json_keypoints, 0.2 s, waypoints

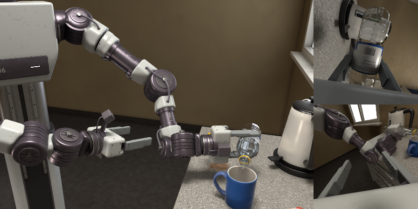R 423 275 161, -25 94 -21, 97 26 0, 88. L 576 606 121, 43 90 0, 0 0 100, 57. Camera 1110 -28 554, -82 44 -37, 47 88 0
{"right": {"points": [452.8, 161.9, 186.5, 370.7, 261.5, 161.0, 475.1, 289.0, 160.9]}, "left": {"points": [524.1, 497.8, 121.4, 575.4, 606.3, 160.0, 575.7, 606.1, 82.8]}}

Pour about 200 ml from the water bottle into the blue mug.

{"right": {"points": [453.3, 161.7, 185.0, 371.1, 261.5, 160.3, 475.5, 289.0, 160.2]}, "left": {"points": [524.0, 497.9, 123.4, 576.1, 605.3, 162.6, 574.7, 607.3, 88.2]}}
